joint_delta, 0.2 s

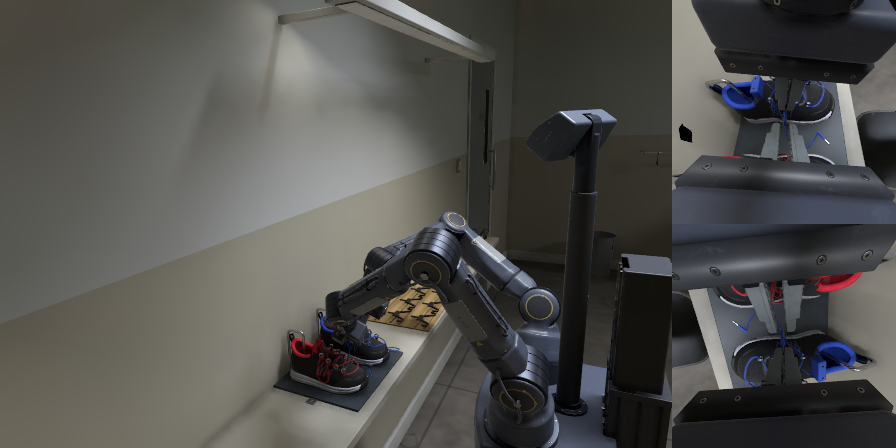R joints -3 54 56 86 -73 75 -18, 521 46 121, 34 4 -94, 94 0 34, 2. L joints 4 27 4 100 33 42 -124, 522 96 120, 26 -67 -69, -94 -1 -34, 12. Torso joints 471. Base. Camera -37 1133 719, 48 -85 -23, -87 -48 -4

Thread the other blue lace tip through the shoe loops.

R501499501501500499498498 B500500500
